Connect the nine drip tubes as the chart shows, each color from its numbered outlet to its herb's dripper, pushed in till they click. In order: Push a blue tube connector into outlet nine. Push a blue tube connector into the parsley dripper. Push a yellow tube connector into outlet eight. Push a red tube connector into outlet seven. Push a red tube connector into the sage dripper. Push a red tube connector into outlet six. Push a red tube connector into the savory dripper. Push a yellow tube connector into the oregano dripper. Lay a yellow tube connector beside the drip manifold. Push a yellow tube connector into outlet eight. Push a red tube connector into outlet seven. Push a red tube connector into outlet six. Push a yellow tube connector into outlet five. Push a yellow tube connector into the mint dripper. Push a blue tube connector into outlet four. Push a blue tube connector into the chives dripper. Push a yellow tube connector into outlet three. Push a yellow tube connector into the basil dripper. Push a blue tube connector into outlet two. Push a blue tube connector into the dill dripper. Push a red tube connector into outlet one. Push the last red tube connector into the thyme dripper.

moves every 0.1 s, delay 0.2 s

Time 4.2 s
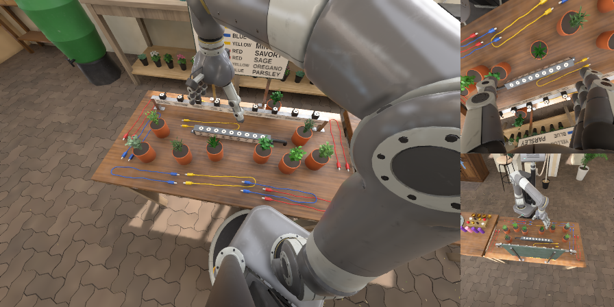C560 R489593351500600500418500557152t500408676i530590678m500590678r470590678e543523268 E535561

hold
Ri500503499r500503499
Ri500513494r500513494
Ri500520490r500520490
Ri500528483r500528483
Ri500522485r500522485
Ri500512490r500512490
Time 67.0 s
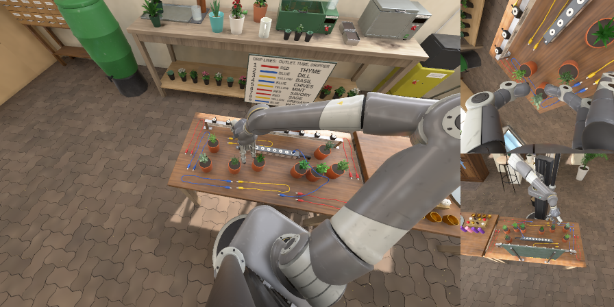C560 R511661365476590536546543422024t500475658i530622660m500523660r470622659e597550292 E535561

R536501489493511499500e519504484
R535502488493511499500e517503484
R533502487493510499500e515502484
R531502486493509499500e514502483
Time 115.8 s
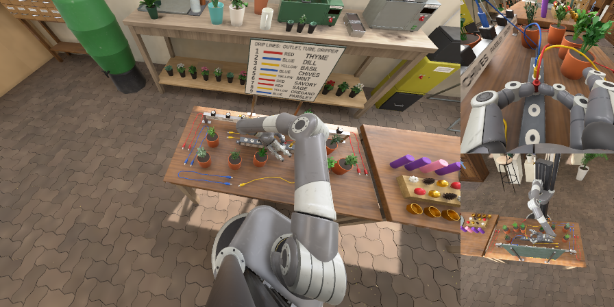C560 R583698380590541483484495401006t500483658i530595676m500512662r470595676e567605333 E535561

R500503499
R500499499
R500497499
hold
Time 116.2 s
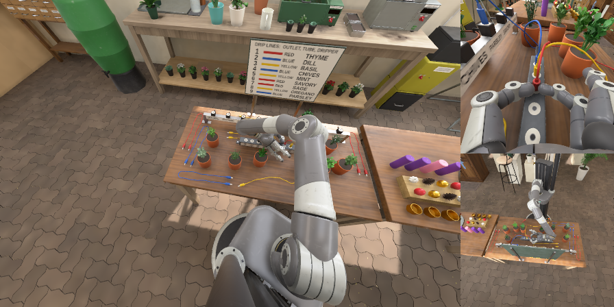C560 R583700380589541483484494401006t500483658i530595676m500512662r470595676e568607332 E535561

hold
Rt500508495m500487492
Rt500501500m500499500
Rt500498500m500502500
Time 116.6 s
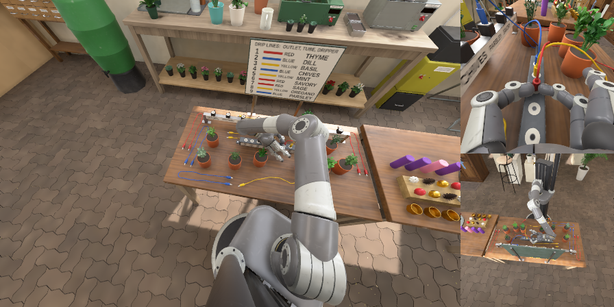C561 R583699379589542483484494401006t500483658i530595676m500512662r470595676e568606332 E535561

Rt500497500m500503500
Rt500495500m500505500
Rt500491500i500511494m500511499r500511494
Rt500494500i500519489r500517491
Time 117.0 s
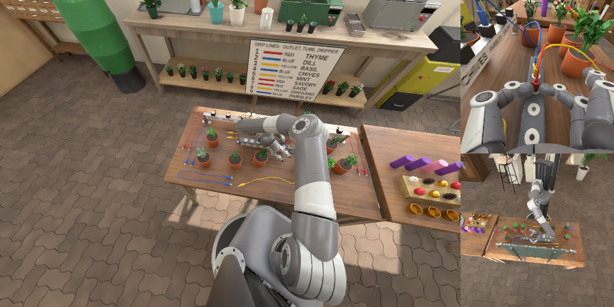C560 R583699379589542483484494401009t500481658i530595676m500513662r470595676e568606332 E535561

Rt500497500i500520488m500506499r500520488
Ri500518488m500502499r500516489
Ri500511492r500513490
Ri500508493r500509492
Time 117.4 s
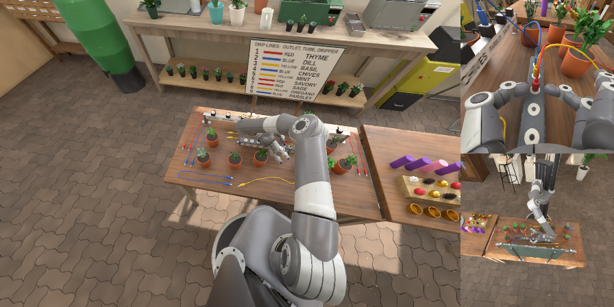C561 R583699379589542483484494401025t500475658i530616664m500523661r470614665e568606332 E535561

Ri500505496r500506495
hold
R501499500
R501498500
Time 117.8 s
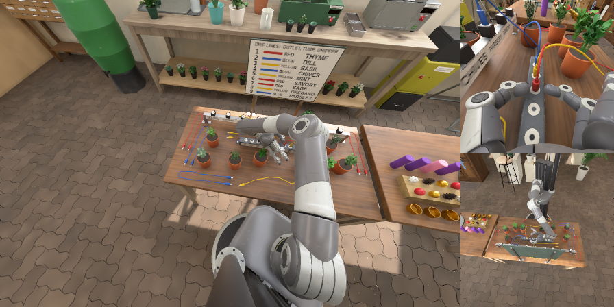C560 R583699379589542483484494401024t500475658i530625657m500523660r470624657e568606332 E535561

R500498500
hold
R500499500
hold
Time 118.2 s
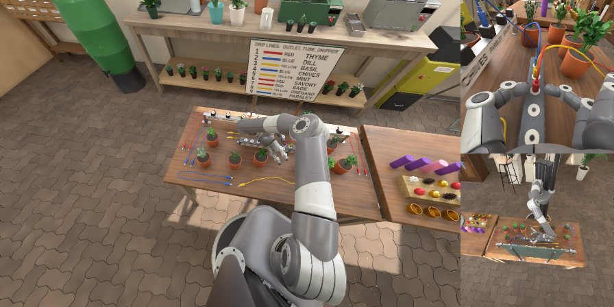C560 R583698379589542483484494401024t500475658i530625657m500523660r470624657e568606332 E535561

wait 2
R502500500
R503501500
R504502500
R504501500
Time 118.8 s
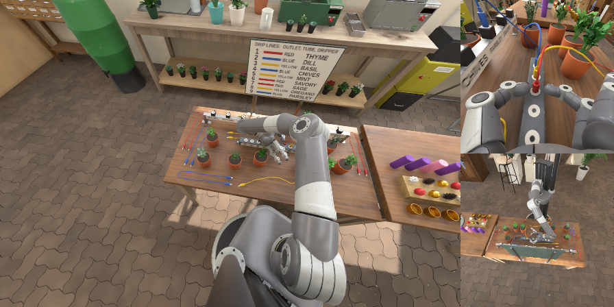C560 R584698379589542483484494401024t500475658i530625657m500523660r470624657e569606332 E535561

hold
R500500499
hold
R500500500
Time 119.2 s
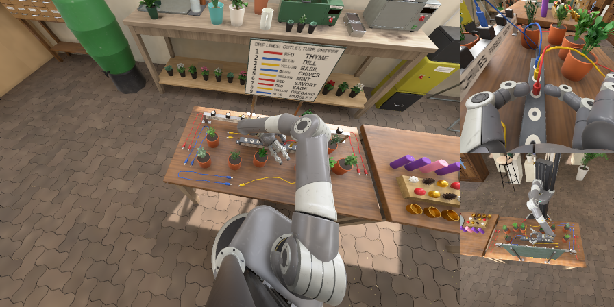C560 R585699379589542483484494401024t500475658i530625657m500523660r470624657e569606332 E535561

Rt500505500m500496500
Rm500495500
Rt500505500m500495500
Rt500504500m500495500
Rt500503500m500495500
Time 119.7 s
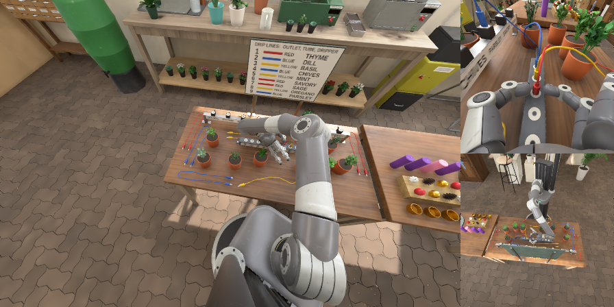C560 R585699379589542483484494401017t500479658i530625657m500519660r470624657e569606332 E535561

Rt500503500m500495500
Rt500499500m500498500
Rt500504497i500498501m500492495r500497502
Rt500510493i500495504m500483489r500493506
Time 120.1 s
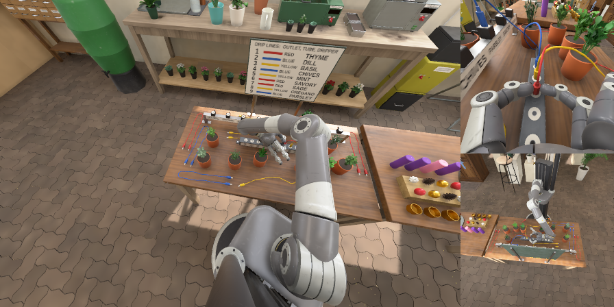C560 R585699379589542483484494401010t500481659i530625657m500515661r470624657e569606332 E535561

Rt500514491i500493506m500477485r500492506
Ri500492506m500479487r500492506
Rt500515492i500492506m500478487r500492506
Ri500492506r500492505
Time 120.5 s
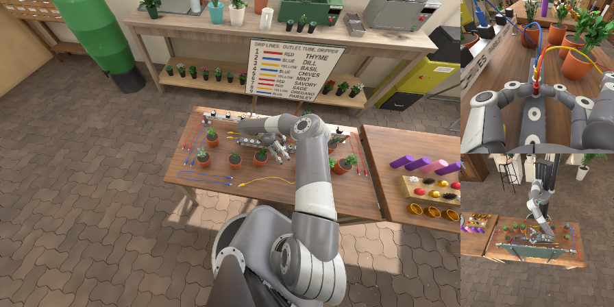C561 R585699379589542483484494401007t500482657i530618663m500512659r470616663e569606332 E535561

Ri500492505r500492505
Rt500515491i500492505r500492505
Ri500492505r500492504
R500502500i500492505r500493504
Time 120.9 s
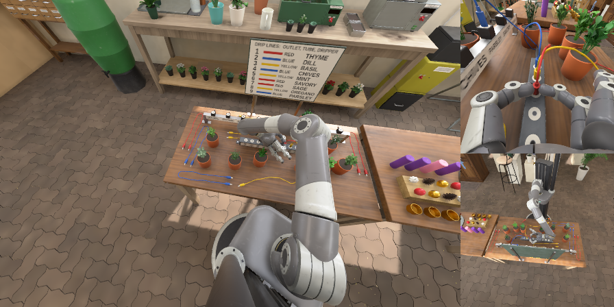C561 R585699379589542483484494401007t500482658i530609669m500513659r470608669e569606332 E535561

R500505500i500492505r500493504
R500507499
R500509499i500497501r500494503
hold
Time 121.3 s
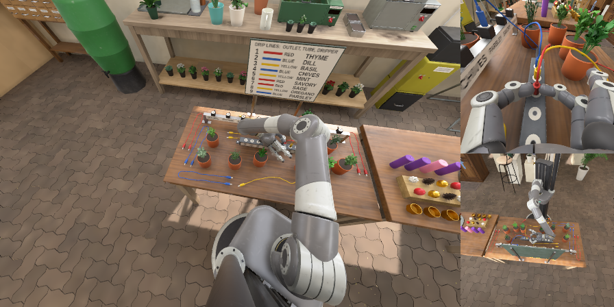C560 R585699380589541483484494401007t500483658i530600675m500513659r470600674e569606332 E535561

hold
R500503499i500498501m500477485
R500500499
R500500499499500500500
